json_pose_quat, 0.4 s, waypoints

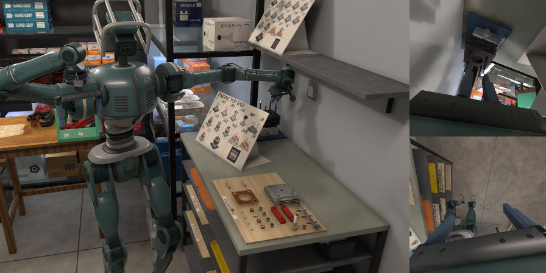R 357 -297 419, 0 0 -100, 0 -100 0, 110. L 163 792 244, -60 26 -76, -27 -96 -11, 22. Base. Camera 1489 -623 842, -75 54 -40, 58 81 1
{"right": {"position": [0.357, -0.297, 0.419], "rotation": [0.000, 1.000, 0.000, 0.001], "gripper": 0.110}, "left": {"position": [0.163, 0.792, 0.244], "rotation": [0.100, -0.930, 0.111, 0.335], "gripper": 0.022}, "base": [0.000, 0.000, 0.000]}

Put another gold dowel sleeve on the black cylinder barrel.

{"right": {"position": [0.360, -0.298, 0.418], "rotation": [0.000, 1.000, 0.000, -0.001]}, "left": {"position": [0.166, 0.791, 0.244], "rotation": [0.100, -0.930, 0.111, 0.336]}, "base": [0.086, -0.032, -0.001]}
